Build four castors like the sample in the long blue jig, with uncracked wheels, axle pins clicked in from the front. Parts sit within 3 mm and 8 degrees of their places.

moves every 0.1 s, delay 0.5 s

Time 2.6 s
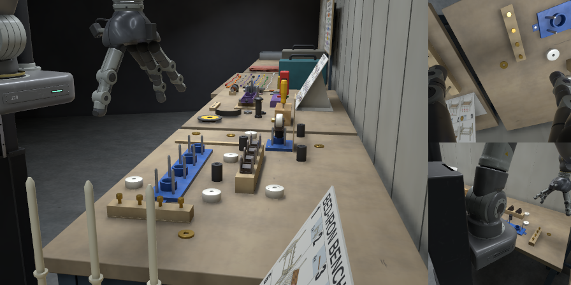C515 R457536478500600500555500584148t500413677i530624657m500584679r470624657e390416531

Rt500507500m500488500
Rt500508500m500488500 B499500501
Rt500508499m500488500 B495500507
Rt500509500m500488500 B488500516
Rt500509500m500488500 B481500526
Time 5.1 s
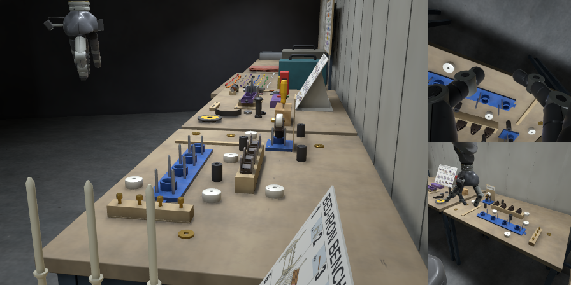C515 R393535597500600500477500597043t500465676i530623659m500531678r470623659e305416585

R501500499 B481499525
B488499515
R503501499 B495499508
B502499504
B508499502
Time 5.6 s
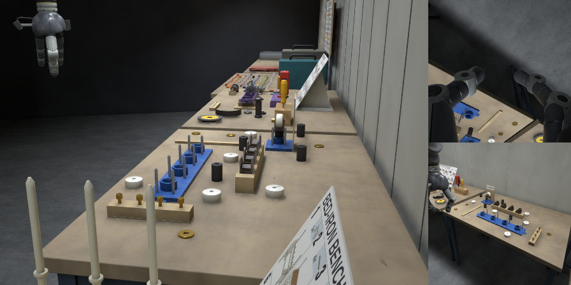C515 R364535615500600500458500591044t500465676i530622659m500532678r470622659e282416586

B515499503
B521499503
B528499504
B534500505
B540500505
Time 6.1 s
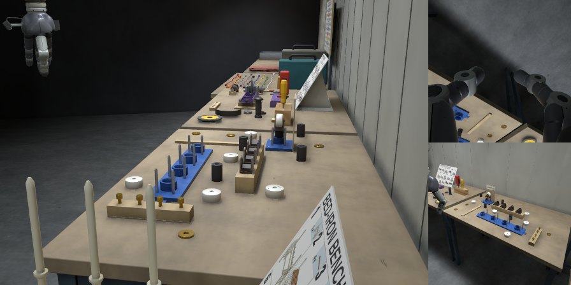C515 R359535617500600500455500590044t500465676i530622659m500532678r470622659e280416586

B545500502
B550500501
B554500502
B559500501
R500500500 B563500500
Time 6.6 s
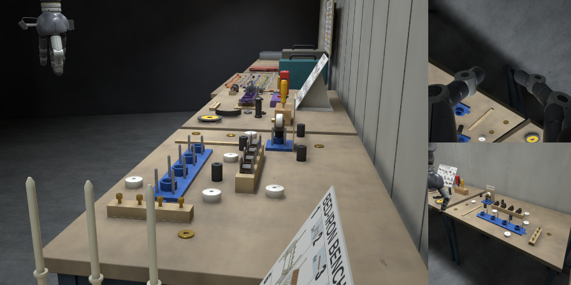C515 R372535623500600500456500590044t500465676i530622659m500532678r470622659e295416593

B566501500
B568501500
B570501497
B571500496
B572500496
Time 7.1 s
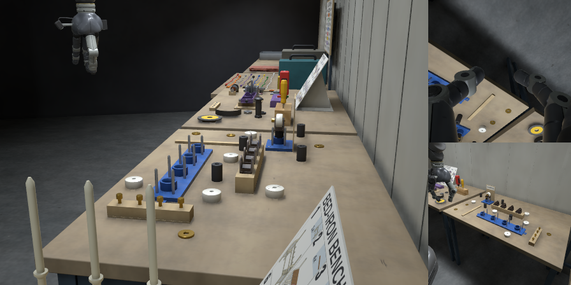C515 R399535634500600500457500590044t500465676i530622659m500532678r470622659e323416605

B572501497
B572501496
B571500494
B569500494
B566500496
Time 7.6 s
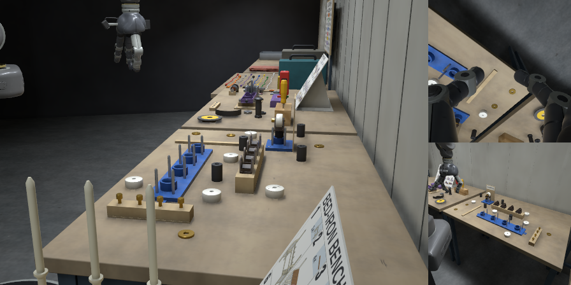C515 R435535649500600500458500591044t500465676i530622659m500532678r470622659e358416621

B563500496
B560500496
B556500496
B552500496
B547500497
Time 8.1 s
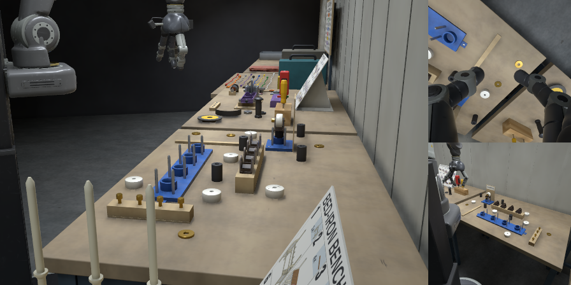C515 R471535664500600500459500591044t500465676i530622659m500532678r470622659e393416637

B541500498
B535500498
B529500498
B523500498
B517500499
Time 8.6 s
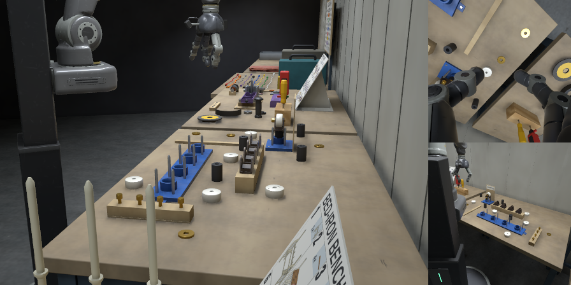C515 R500535675500600500460500592044t500465676i530622659m500532678r470622659e421416648

B510500499
hold
hold
hold
hold
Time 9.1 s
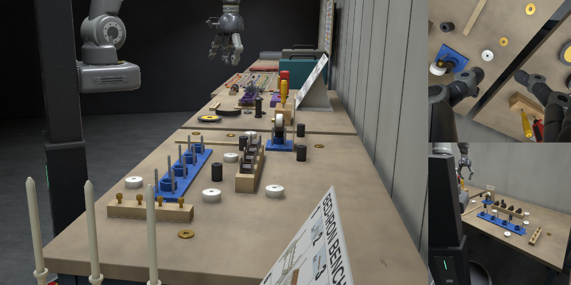C515 R516535681500600500461500592044t500465676i530622659m500532678r470622659e435416654

hold
R500502500
R500507500e500508500
R500515500e499516499
R500522500e500521500
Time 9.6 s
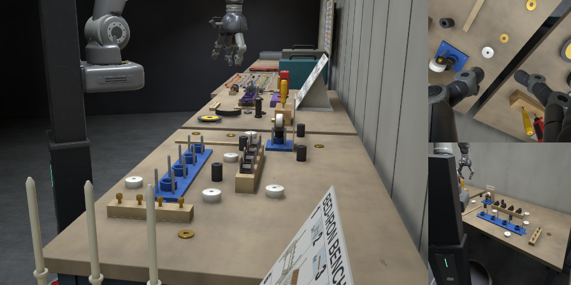C515 R517535681500600500461500592044t500465676i530622659m500532678r470622659e436416654

R500526500e502522502
R500525500e502522501
R500521500e500521500
R500520499e499520500
R500519500e499520500
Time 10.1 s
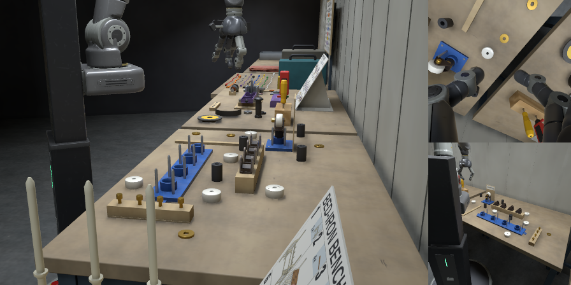C515 R517540681500600500461500592044t500465676i530622659m500532678r470622659e436422655

R500520500e500520500
R500520500e500520499
R500519499e499520499
R500514500e497520498
R500507500e497512498
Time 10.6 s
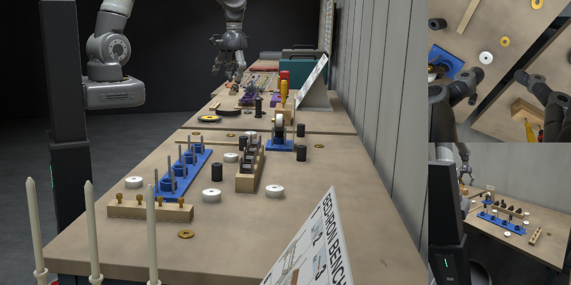C515 R517552681500600500461500592044t500465676i530622659m500532678r470622659e436433655

hold
R500500500
hold
hold
R508496500499503499500
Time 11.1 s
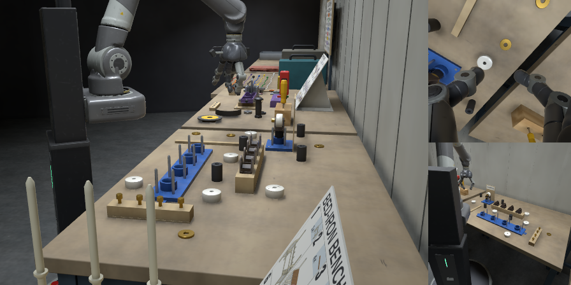C515 R517562681500600500461500592044t500465676i530622659m500532678r470622659e436443654

R520493500498507498500
R536499500497515496500
R549507499496522493500
R555513500495527490500
R556516500495530488500
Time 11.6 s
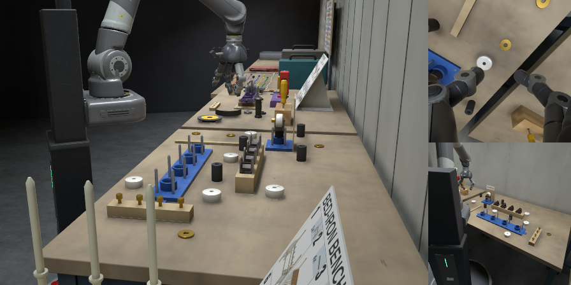C515 R517562681500600500462500592044t500465676i530622659m500532678r470622659e436443655

R556519500496531486500
R556522500497531485500e525533538
R555524500499529484500e525537537
R553525500499526484500
R549527499500522486500
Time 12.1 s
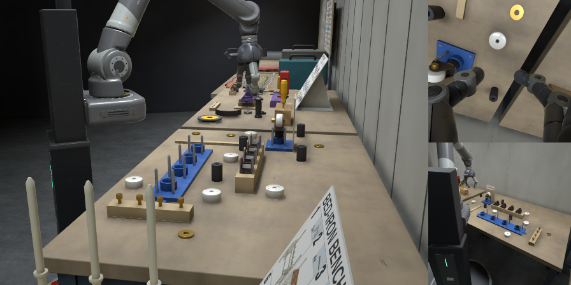C515 R541564681510599491499509600044t500465676i530622659m500532678r470622659e450453668

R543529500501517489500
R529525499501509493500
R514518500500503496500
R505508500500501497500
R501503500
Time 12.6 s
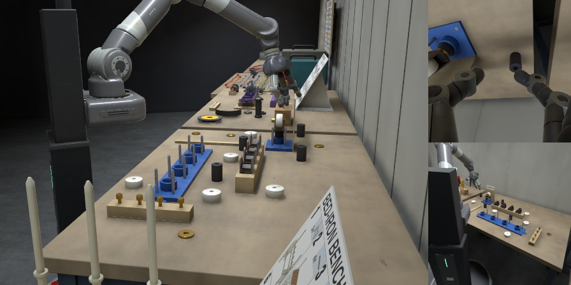C515 R571576681526594477554506584044t500465676i530622659m500532678r470622659e465474686

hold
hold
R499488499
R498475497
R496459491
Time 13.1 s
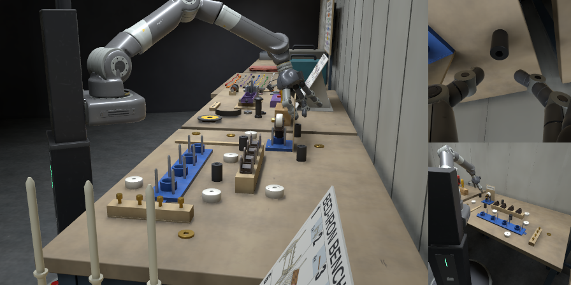C515 R582586681531591473565501576044t500465676i530622659m500532678r470622659e471483689

R494448485
R491443480
R487444475
R479455470e476469483
R473471471e474473486
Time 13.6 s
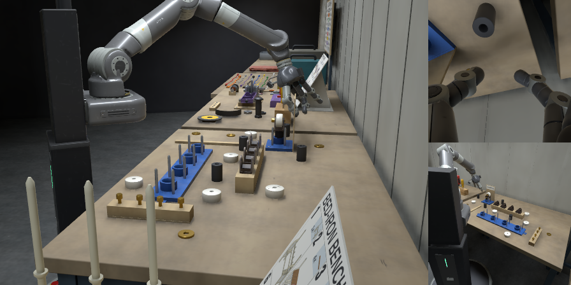C515 R581579680531591473565500576044t500465676i530622659m500532678r470622659e468478687

R479500497e484489500
R488528526e497508516
R496549537e507520525
R498555532e511525525
R499555525e512525523
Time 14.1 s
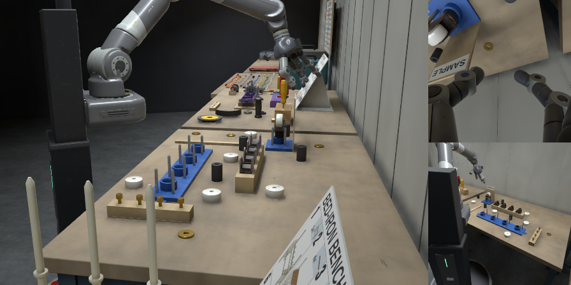C515 R574551667532591474564499577044t500465676i530622659m500532678r470622659e455460677

R499551520e512524519
R500540513e509518513
R500525505e506512506
R500511500e503504501
Re501500500
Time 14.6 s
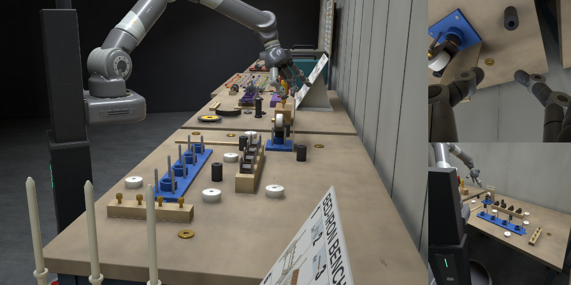C515 R568571679531591473565501576044t500465676i530622659m500532678r470622659e458470688

R500500501501500500500
hold
R500501499
R500508499
R501516499
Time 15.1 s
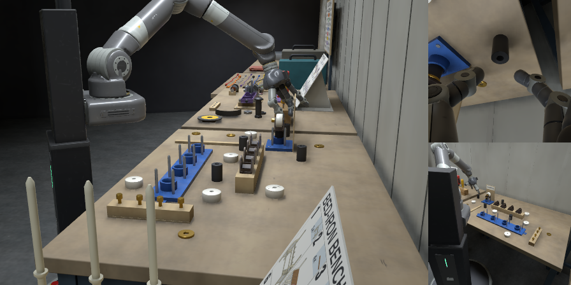C515 R568586683531591473565500576044t500465676i530622659m500532678r470622659e461475692

R501522500
R501523500t500505500i500503498m500496500r500503498
R500518500m500495500
R500512500t500505500
R500506499t500505500m500495500
